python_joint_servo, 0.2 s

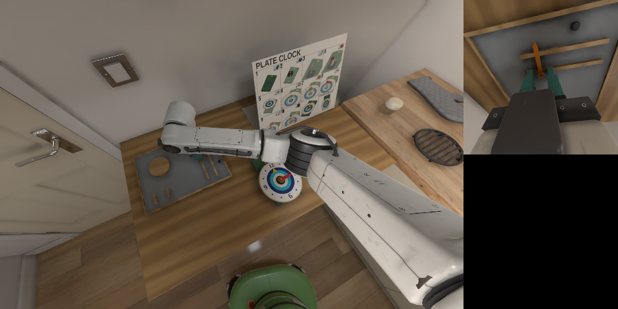R joints 11 53 -88 87 53 -90 150, 804 277 29, 0 0 -100, -97 -26 0, 28. Torso joints 596. Base. Head -10 64. Camera 503 184 596, 43 -8 -90, -17 -98 0
arm.servo_j([0.184, 0.928, -1.531, 1.515, 0.926, -1.571, 2.625])
arm.gripper.move(0.028)
torso.move(0.596)
base.move(0.000, 0.000, 0.000)
head.move(-0.175, 1.119)

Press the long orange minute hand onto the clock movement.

arm.gripper.move(0.000)
